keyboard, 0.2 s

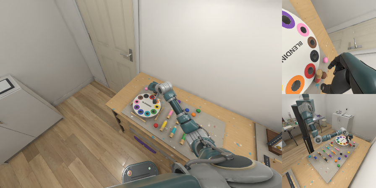R 108 612 518, 28 88 38, -80 -1 60, 29, tips 15 16 125, 15 77 125, 6 44 75, -10 40 67, -21 39 60. Base. Camera 716, 0 78 63, 100 0 0

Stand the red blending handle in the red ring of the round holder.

> d6 f3 w9 k9 e1 j7 x1
